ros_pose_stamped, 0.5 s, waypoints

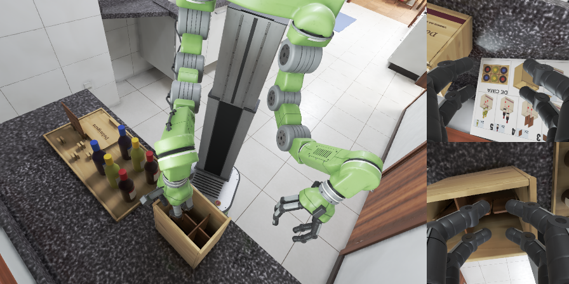R 640 2 243, 0 0 -100, -49 -87 0, 16, tips 18 -16 146, 18 17 147, -18 17 146, -18 -16 146. L 572 327 252, 36 -30 -88, 21 95 -24, 54, tips 18 35 147, 18 -35 147, -18 -35 147, -18 35 147. Base. Camera 890 113 874, -63 -11 -77, -34 93 15
right_pose: {position: {x: 0.6395, y: 0.0018, z: 0.2434}, orientation: {x: 0.967, y: -0.256, z: 0.002, w: 0.000}}
right_gripper: {position: 0.0165}
right_thumb: {thumb_x: 0.0185, thumb_y: -0.0159, thumb_z: 0.1464}
right_index: {index_x: 0.0184, index_y: 0.0166, index_z: 0.1468}
right_middle: {middle_x: -0.0184, middle_y: 0.0165, middle_z: 0.1465}
right_ring: {ring_x: -0.0184, ring_y: -0.0160, ring_z: 0.1463}
left_pose: {position: {x: 0.5725, y: 0.3272, z: 0.2524}, orientation: {x: 0.078, y: 0.967, z: -0.139, w: 0.199}}
left_gripper: {position: 0.0541}
left_thumb: {thumb_x: 0.0184, thumb_y: 0.0351, thumb_z: 0.1468}
left_index: {index_x: 0.0184, index_y: -0.0349, index_z: 0.1467}
left_middle: {middle_x: -0.0184, middle_y: -0.0349, middle_z: 0.1467}
left_ring: {ring_x: -0.0184, ring_y: 0.0349, ring_z: 0.1467}
base: {forward: 0.0000, left: 0.0000, turn_left: 0.000}

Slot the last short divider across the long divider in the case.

right_pose: {position: {x: 0.6139, y: -0.2000, z: 0.2437}, orientation: {x: 0.894, y: -0.449, z: -0.002, w: 0.002}}
right_gripper: {position: 0.0171}
right_thumb: {thumb_x: 0.0185, thumb_y: -0.0158, thumb_z: 0.1463}
right_index: {index_x: 0.0184, index_y: 0.0164, index_z: 0.1469}
right_middle: {middle_x: -0.0184, middle_y: 0.0167, middle_z: 0.1464}
right_ring: {ring_x: -0.0184, ring_y: -0.0162, ring_z: 0.1460}
left_pose: {position: {x: 0.5722, y: 0.3273, z: 0.2525}, orientation: {x: 0.078, y: 0.967, z: -0.139, w: 0.198}}
left_gripper: {position: 0.0543}
left_thumb: {thumb_x: 0.0184, thumb_y: 0.0355, thumb_z: 0.1467}
left_index: {index_x: 0.0184, index_y: -0.0350, index_z: 0.1469}
left_middle: {middle_x: -0.0184, middle_y: -0.0350, middle_z: 0.1469}
left_ring: {ring_x: -0.0184, ring_y: 0.0350, ring_z: 0.1469}
